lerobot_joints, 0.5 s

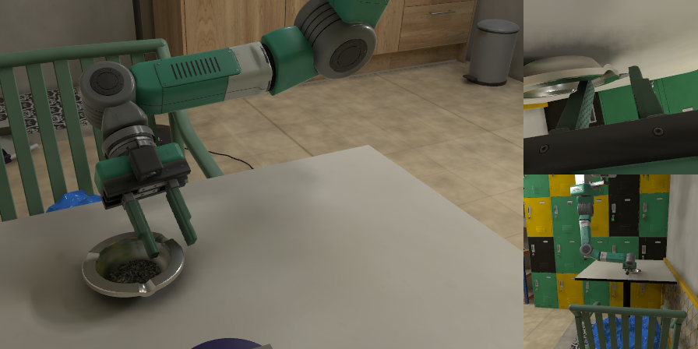R joints 58 23 -88 85 77 -95 83, 306 191 782, -49 65 -58, -80 -59 2, 40. Torso joints 221. Base. Camera 154 732 1184, 6 -87 -49, -100 -8 1
{"j1.pos": 57.9, "j2.pos": 23.4, "j3.pos": -87.6, "j4.pos": 85.2, "j5.pos": 77.1, "j6.pos": -95.5, "j7.pos": 83.2, "grip.pos": 36, "t1.pos": 220.7, "forward.pos": 0.0, "left.pos": 0.0, "turn_left.pos": 0.0}

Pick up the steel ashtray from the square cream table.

{"j1.pos": 58.6, "j2.pos": 22.7, "j3.pos": -88.4, "j4.pos": 85.0, "j5.pos": 76.0, "j6.pos": -94.8, "j7.pos": 82.5, "grip.pos": 0, "t1.pos": 220.6, "forward.pos": 0.0, "left.pos": 0.0, "turn_left.pos": 0.0}
